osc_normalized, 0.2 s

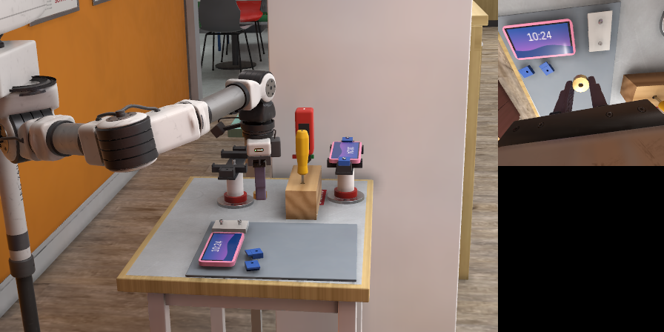R 700 72 114, 1 0 -100, -11 99 0, 28. Base. Camera 859 -1476 665, -11 95 -30, 99 11 -3

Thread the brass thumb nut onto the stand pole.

[-0.114, 0.326, 0.096, -0.007, 0.009, 0.389, 1.00, 0.000, 0.000, 0.000]
